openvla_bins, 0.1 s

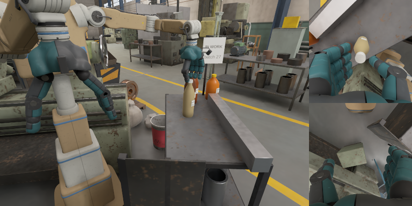R -211 27 434, 2 91 42, 85 -23 46, 153, tips 0 -91 181, 43 87 184, 14 87 184, -14 87 184, -43 87 184. L 214 -160 995, 6 89 45, -60 40 -70, 50, tips 0 39 180, 43 -37 183, 14 -37 183, -14 -37 183, -43 -37 183. Camera 539, -2 -91 -42

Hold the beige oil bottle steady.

128 128 128 128 128 128 219 128 131 128 128 125 128 128 125 128 128 125 128 128 125 128 120 123 123 124 122 134 134 128 132 128 128 123 128 128 123 128 128 123 128 128 123 128
